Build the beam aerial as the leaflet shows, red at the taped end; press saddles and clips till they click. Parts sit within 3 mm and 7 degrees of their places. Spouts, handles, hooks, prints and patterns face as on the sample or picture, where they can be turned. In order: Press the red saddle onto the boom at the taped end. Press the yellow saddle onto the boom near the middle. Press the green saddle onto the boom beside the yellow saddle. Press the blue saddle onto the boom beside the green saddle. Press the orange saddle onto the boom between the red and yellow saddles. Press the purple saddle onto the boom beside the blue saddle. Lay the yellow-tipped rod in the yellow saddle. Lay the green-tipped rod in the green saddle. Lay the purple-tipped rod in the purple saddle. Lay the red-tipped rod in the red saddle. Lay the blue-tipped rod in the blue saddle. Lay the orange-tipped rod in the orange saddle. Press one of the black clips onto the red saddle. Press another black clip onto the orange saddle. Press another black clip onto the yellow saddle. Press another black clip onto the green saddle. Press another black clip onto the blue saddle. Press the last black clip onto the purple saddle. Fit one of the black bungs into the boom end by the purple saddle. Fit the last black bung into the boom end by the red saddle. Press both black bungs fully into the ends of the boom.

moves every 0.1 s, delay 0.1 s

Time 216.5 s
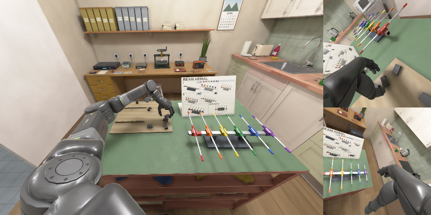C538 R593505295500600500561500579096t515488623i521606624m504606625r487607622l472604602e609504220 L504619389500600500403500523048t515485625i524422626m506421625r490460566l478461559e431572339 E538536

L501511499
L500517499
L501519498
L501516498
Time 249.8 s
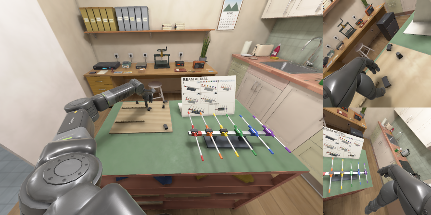C538 R593505295500600500561500579096t515488623i521606624m504606625r487607622l472604602e609504220 L471618421500600500468500405049t515485625i524422626m506422625r490460566l479461559e418565334 E538536

hold
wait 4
L501498498
hold
L501498498
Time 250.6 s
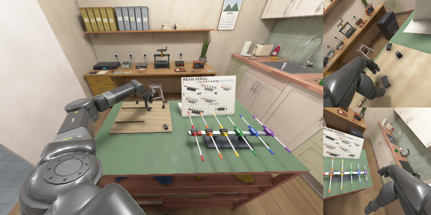C538 R593505295500600500561500579096t515488623i521606624m504606625r487607622l472604602e609504220 L472618421500600500468500405049t515485625i524422626m506422625r490460566l479461559e418566334 E538536

hold
hold
L500505498
L500511498
L500518498
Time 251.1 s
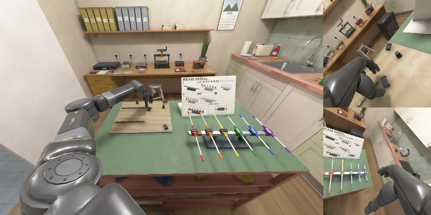C538 R593505295500600500561500579096t515488623i521606624m504606625r487607622l472604602e609504220 L472621421500600500468500405049t515485625i524422626m506422625r490460566l479461559e418566334 E538536

L501520499
L501517498
L500511499
hold
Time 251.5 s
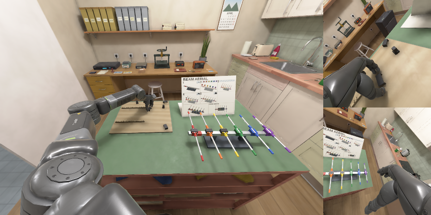C538 R593505295500600500561500579096t515488623i521606624m504606625r487607622l472604602e609504220 L472628421500600500468500405049t515485625i524422626m506422625r490460566l479461559e419569334 E538536

L500500499t500497500i500503500m500503500
Lt500495500i500505500m500505500
L500499498t500495500i500505500
Lt500495500i500506500m500505500
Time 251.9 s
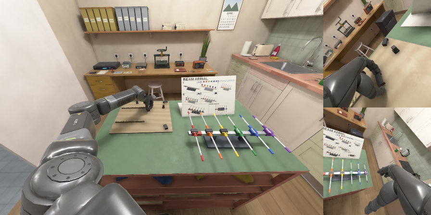C538 R593505295500600500561500579096t515488623i521606624m504606625r487607622l472604602e609504220 L472628421500600500468500405040t515481625i524426626m506426625r490460566l479461559e419569334 E538536

L500499499t500495500i500506500m500505500
Lt500495500i500506500m500505500
Lt500498500i500506500m500505500
Lt500496499i500502499m500501500
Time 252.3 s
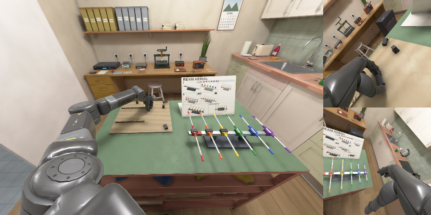C538 R593505295500600500561500579096t515488623i521606624m504606625r487607622l472604602e609504220 L472628421500600500468500405032t515479625i524432626m506431626r490460566l479461559e419569334 E538536

Lt501489498i499504499m500503499r500500498l500499499
Lt501481496i499506498m500505498r500500497l501500497
Lt502481495i499509498m500507497r500500497l501500497
Lt501481495i499511497m499509497r500500497l501500497
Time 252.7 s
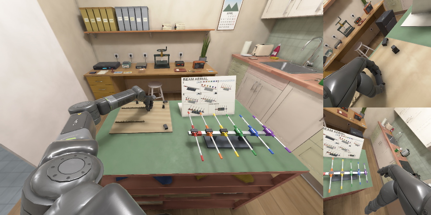C538 R593505295500600500561500579096t515488623i521606624m504606625r487607622l472604602e609504220 L472628421500600500468500405030t515476624i524431626m507431625r490460563l479461557e419569334 E538536

L500494498r500500497
L500486498r500500497l500500498
L501474498m500509497r500500497l500500498
L503463497500502500500
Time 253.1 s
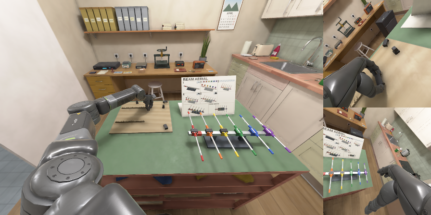C538 R593505295500600500561500579096t515488623i521606624m504606625r487607622l472604602e609504220 L472622421500600500468500405030t515476624i524432625m506431625r490460559l479461554e418567334 E538536

L509454494500505500500t502482495r500499497l500499498
L517450490500509500500
L528453484500512500500e503488503
L537462478500514500500e507491505
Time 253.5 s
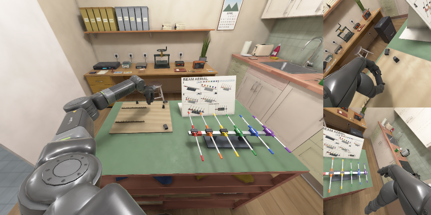C538 R593505295500600500561500579096t515488623i521606624m504606625r487607622l472604602e609504220 L480604417500600500456500410030t515476624i524432625m506431625r490459557l479460552e418563335 E538536

L545474473500514500500r499499499l500499499e510495506
L549486471500514500500e513500507
L552493470500514500500
L552496470500513500500t503482496r500498499l500499500
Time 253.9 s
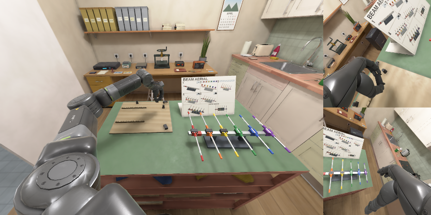C538 R593505295500600500561500579096t515488623i521606624m504606625r487607622l472604602e609504220 L497599407500600500441500419030t515476624i524432625m506431625r490458556l478459551e423562338 E538536

L552497469500513500500
L551498469500513500500
L551498469499514500500
L552498469499514500500
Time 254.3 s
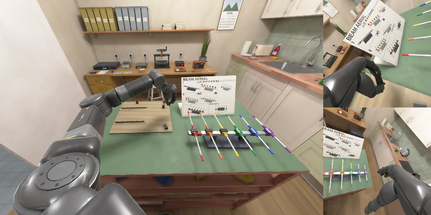C538 R593505295500600500561500579096t515488623i521606624m504606625r487607622l472604602e609504220 L519599394499600500426499433030t516477624i524432625m506432625r490457556l478458551e432564341 E538536

L552498469500514499500e531502508
L552498469500514500500e533501507
L551498470500513500500e535501506
L552498470500513500500
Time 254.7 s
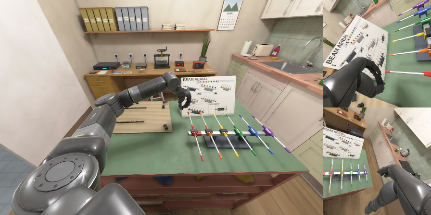C538 R593505295500600500561500579096t515488623i521606624m504606625r487607622l472604602e609504220 L540599383499600500415499447030t516477624i524432625m506432625r490457556l478458551e446566344 E538536

L551498470500513499500
L551498469500514499500
L550498470500514500500
L551498469501514500500
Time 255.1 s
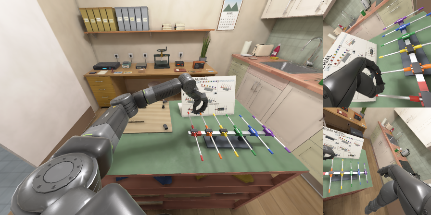C538 R593505295500600500561500579096t515488623i521606624m504606625r487607622l472604602e608504220 L560598372499600500406499465030t516477624i524432625m506432625r490457556l478458551e462567345 E538536

L551498469501513500500t501481495e546497495
L551498469500513499500e546495493
L551498470500513499500
L551499470500513500500
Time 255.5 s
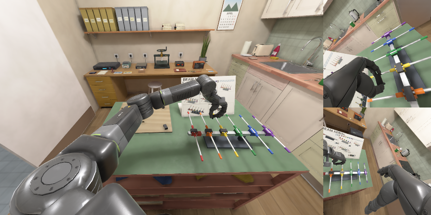C538 R593505295500600500561500579096t515488623i521606624m504606625r487607622l472604602e608504220 L581598360500600500402500482030t515477624i524432625m506431625r490457556l478458551e480565342 E538536

L550501471500513500500
L546502473500512499500
L538506477500511499500
L529508482501508499500
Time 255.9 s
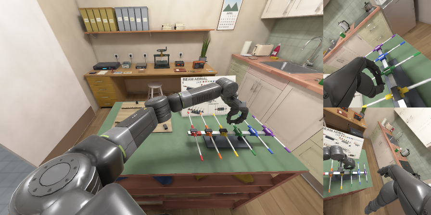C538 R593505295500600500561500579096t515488623i521606624m504606625r487607622l472604602e608504220 L597600351499600500400499497030t515477624i524432625m506431625r490457556l478458551e498564335 E538536

L518509488501505500500
L509509493
L503507497
L500504499
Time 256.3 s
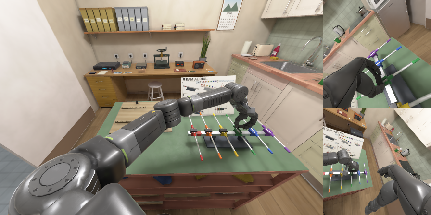C538 R593505295500600500561500579096t515488623i521606624m504606625r487607622l472604602e608504220 L602604348499600500400499501030t515477624i524432625m506431625r490457556l478458551e504565331 E538536

L499501500
hold
hold
hold
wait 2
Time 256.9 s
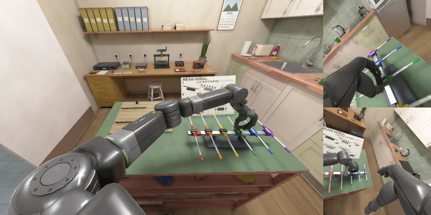C538 R593505295500600500561500579096t515488623i521606624m504606625r487607622l472604602e608504220 L602604348499600500400499501030t515477624i524432625m506431625r490457556l478458551e504565331 E538536

L497499501
hold
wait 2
L499505499
L499512499
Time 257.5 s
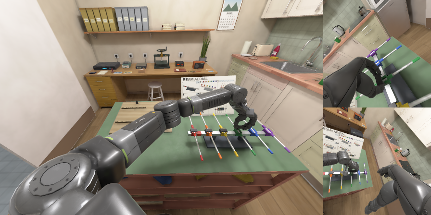C538 R593505295500600500561500579096t515488623i521606624m504606625r487607622l472604602e608504220 L602605348499600500400499501030t515477624i524432625m506431625r490457556l478458551e504566331 E538536

L499515499
L499512499500500499500
L499507499
hold
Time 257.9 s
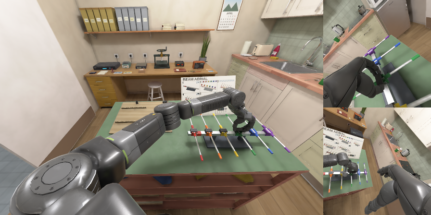C538 R593505295500600500561500579096t515488623i521606624m504606625r487607622l472604602e608504220 L602610348500600500400500501030t515477624i524432625m506431625r490457556l478458551e503569331 E538536

hold
L498501500t502477494i498512497m499511496
L498503500t503464486i497519494m499517493r500501501
L498506500t505457481i497522492m499520491
L498508500i498522492
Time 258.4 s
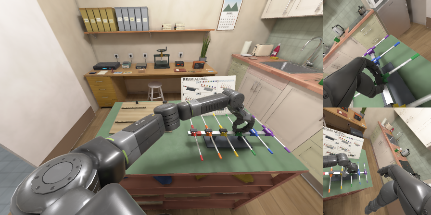C538 R593505295500600500561500579096t515488623i521606624m504606625r487607622l472604602e608504220 L602610348500600500400500501029t515476624i523432625m506432625r490457556l478458551e503569331 E538536

L499510500r500499499
L499510500
hold
hold
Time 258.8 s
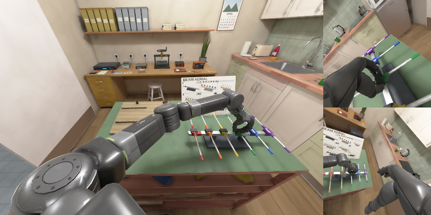C537 R593505295500600500561500579096t515488623i521606624m504606625r487607622l472604602e609504221 L603611349501600501400501501028t516476624i524433625m506432624r490457556l478458551e504570331 E538536

L499504500t503467488i497517495m499515494
L498499500t501488498i499506499m500505499
L499498500t500501500i500499500m500499500
Lt500501500
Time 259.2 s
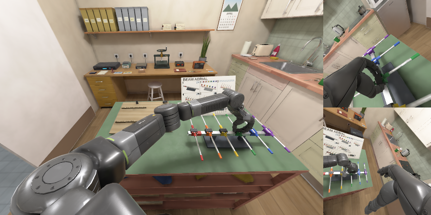C538 R593505295500600500561500579096t515488623i521606624m504606625r487607622l472604602e608504220 L602610348500600500400500501032t516479625i524431625m506431625r490457556l478458551e503569330 E538536

L498499499t500501500i500498500m500498500
Lt500501500i500498500m500498500
Lt500505499i500494500m500494500r500501501l500501501
Lt499508499i500491500m500491500r500500503l500500503
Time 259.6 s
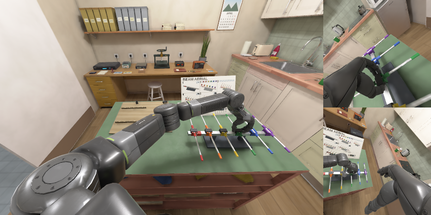C538 R593505295500600500561500579096t515488623i521606624m504606625r487607622l472604602e608504220 L602611348500600500400500501040t516482624i524426625m506426625r490457557l478459552e503569331 E538536

Lt499505500i500493500r500501505l500501504
Li500497500m500497500r500503505l501503504
Lr500502505l501502504
Lt500499500r500501504l501501503
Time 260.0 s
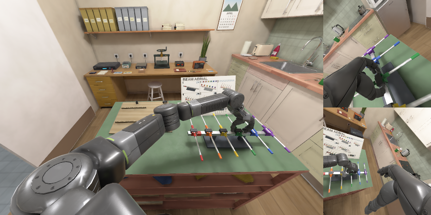C538 R593505295500600500561500579096t515488623i521606624m504606625r487607622l472604602e608504220 L602611348500600500400500501049t515486624i524422625m506421625r490460563l478461557e503569331 E538536

L499494500r500500502e501494501
L499488500r500500502l500500502
L499479500
L499473499
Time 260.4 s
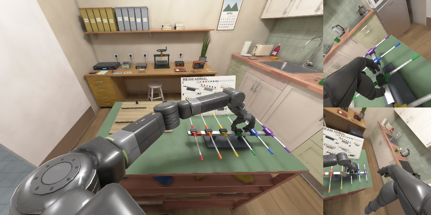C538 R593505295500600500561500579096t515488623i521606624m504606625r487607622l472604602e608504220 L602605348500600500400500501049t515485624i524422625m506421625r490460566l478461559e503567331 E538536

L499471499
L499475499
L499482499
L499487500
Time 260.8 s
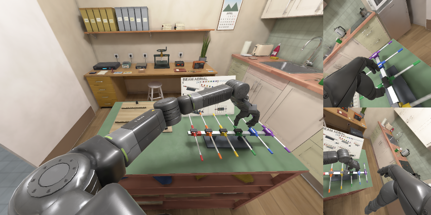C538 R593505295500600500561500579096t515488623i521606624m504606625r487607622l472604602e608504220 L602597348500600500400500501049t515485624i524422625m506421625r490460566l478461559e504562332 E538536

L499492500
hold
hold
L498498500
B501499494
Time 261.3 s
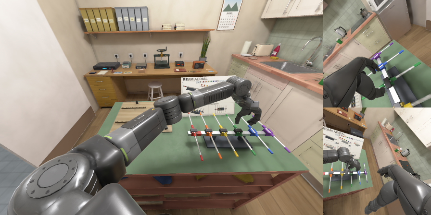C538 R593505295500600500561500579096t515488623i521606624m504606625r487607622l472604602e608504220 L602596348500600500400500501049t515485624i524422625m506421625r490460566l478461559e504561332 E538536

B505497480
B510494463
B514492448
B516490440
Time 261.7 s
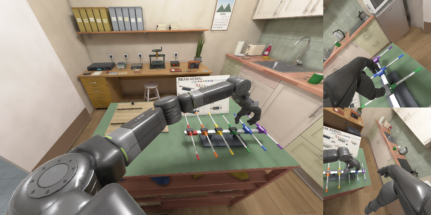C538 R593505295501600500561500579096t515488623i521606624m504606625r487607622l472604602e610504219 L602595349500600500400500501049t515485624i524422625m506421625r490460566l478461559e509561332 E538536

B517490438
B515491446
L498497498500500500500 B511494460
L496497499 B505497479
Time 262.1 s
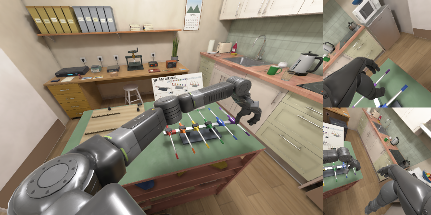C538 R593505295500600500561500579096t515488623i521606624m504606625r487607622l472604602e608504219 L602596348500600500400500501048t515485624i524422625m506421625r490460566l478461559e505561331 E538536

hold
hold
hold
hold
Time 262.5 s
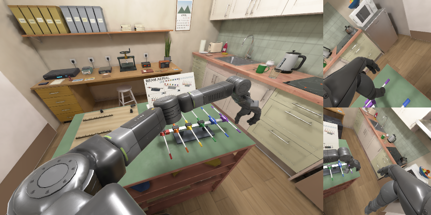C538 R593505295501600500561499579096t515488623i521606624m504606625r487607622l472604602e609504220 L602595348500600500400500501048t515485624i524422625m506421625r490460566l478461559e505561332 E538536

hold
hold
hold
hold
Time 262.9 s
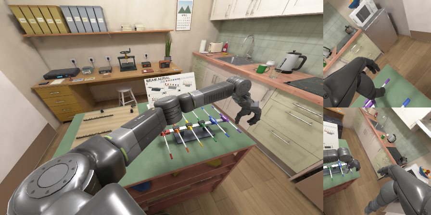C538 R593505295500600500561500579096t515488623i521606624m504606625r487607622l472604602e608504220 L602596348500600500400500501048t515485624i524422625m506421625r490460566l478461559e504561331 E538536

hold
hold
L498499500
L491500500500502500500
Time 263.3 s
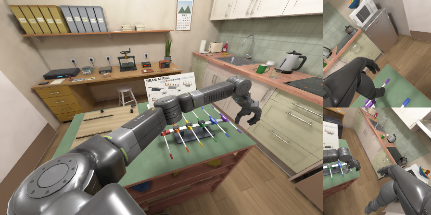C538 R593505295500600500561500579096t515488623i521606624m504606625r487607622l472604602e608504220 L602595348500600500400500501048t515485624i524422625m506421625r490460566l478461559e504561332 E538536

L481500501500503500500
L466501503500506500500
L455502504500508500500
L445504506500509500500
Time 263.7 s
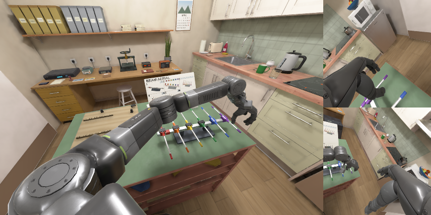C538 R593505295500600500561500579096t515488623i521606624m504606625r487607622l472604602e608504220 L593596349500600500400500507048t515485624i524422625m506421625r490460566l478461559e493565337 E538536

L441504506499510500500
L438504506499511500500
L438504506499511500500e445509511
L438504506500511501500e446505508
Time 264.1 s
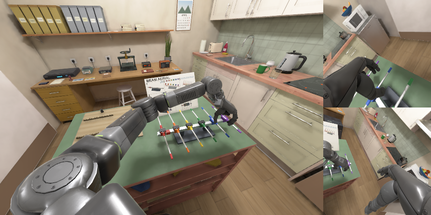C538 R593505295500600500561500579096t515488623i521606624m504606625r487607622l472604602e608504220 L571598351500600500402500520048t515485624i524422625m506421625r490460566l478461559e472570343 E538536

L438504505500511501500
L439504505500512500500
L439504506499512500500
L438504506499511501500
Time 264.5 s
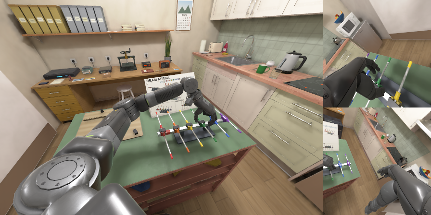C538 R593505295500600500561500579096t515488623i521606624m504606625r487607622l472604602e608504220 L547600354501600501406500535048t515485624i524422625m506421625r490460566l478461559e451572344 E538536

L438504506499511501500
L439504506500511500500
L439504506500511500500
L440503505500511501500e458491488
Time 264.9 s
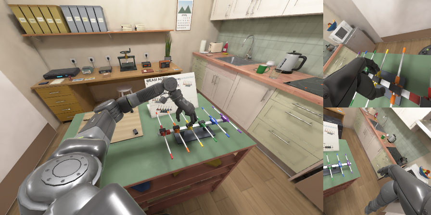C538 R593505295500600500561500579096t515488623i521606624m504606625r487607622l472604602e609504220 L520602356501600501413500550048t515485624i524422625m506421625r490460566l478461559e433572340 E538536

L440503505499511501500e460488487
L439504505499511501500
L440504505500511500500
L440504505500511500500
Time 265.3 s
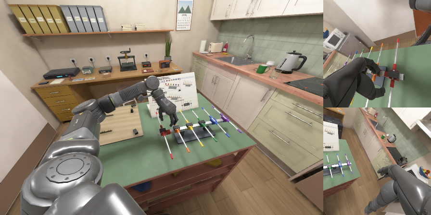C538 R593505295500600500561500579096t515488623i521606624m504606625r487607622l472604602e609504220 L499604358500600500421500561048t515485624i524422625m506421625r490460566l478461559e417567334 E538536

L440504505500511501500
L440505506500511501500
L441507505500511501500
L445512505500511500500
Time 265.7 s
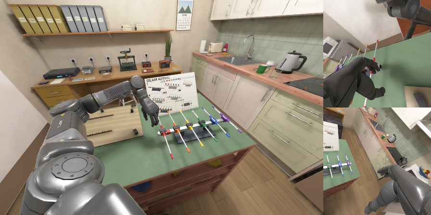C538 R593505295500600500561500579096t515488623i521606624m504606625r487607622l472604602e609504220 L472606361501600500432500573048t515485624i524422625m506421625r490460566l478461559e406561327 E538536

L451517504500510500500
L463521503500508501500
L476522502500506501500
L489518501
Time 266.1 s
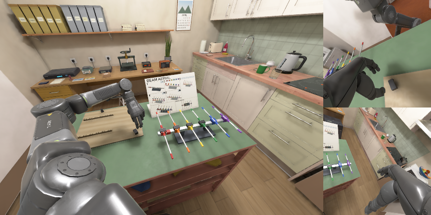C538 R593505295500600500561500579096t515488623i521606624m504606625r487607622l472604602e609504220 L456614363501600500441500581048t515485624i524422625m506421625r490460566l478461559e402559323 E538536

L495513500
L500507499
L500503499
hold
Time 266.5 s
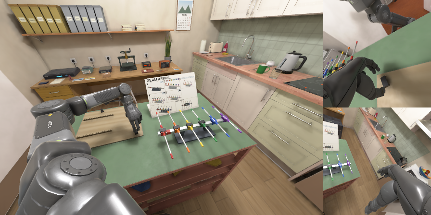C538 R593505295500600500561500579096t515488623i521606624m504606625r487607622l472604602e609504220 L455618363500600500442500581048t515485624i524422625m506421625r490460566l478461559e402560323 E538536

hold
L501499499
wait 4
L502499499
L503499498
